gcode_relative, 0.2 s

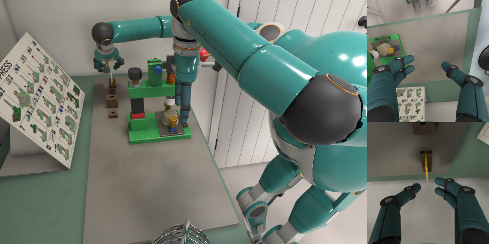R 553 -603 103, -10 -60 -79, 99 -16 0, 28, tips 0 -23 146, 12 22 147, -12 22 147. L 457 -53 237, 0 -1 -100, 34 94 -1, 55, tips 0 37 146, 12 -36 147, -12 -36 147. Base. Camera 674 430 599, -33 -72 -61, -92 38 5

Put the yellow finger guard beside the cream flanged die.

T1 G91 G1 X0.0 Y0.0 Z0.0 A0.0 B0.0 C0.0 S27.8
T2 G91 G1 X20.5 Y28.0 Z-16.8 A0.4 B-0.2 C-3.8 S55.4
